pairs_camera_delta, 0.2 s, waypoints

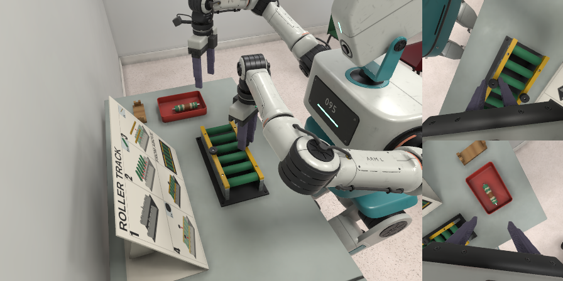R -22 -229 1007, 3 72 70, 41 -64 64, 90. L 108 4 866, 2 71 70, -62 56 -55, 34. Base. Camera 1495, -3 -72 -70

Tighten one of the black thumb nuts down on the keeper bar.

R: position x=+0 y=+0 z=+0 | L: position x=+0 y=+0 z=+0 rotation rx=+0.0 ry=+0.2 rz=+0.2 | base forward=+0 left=+0 turn_left=+0.0
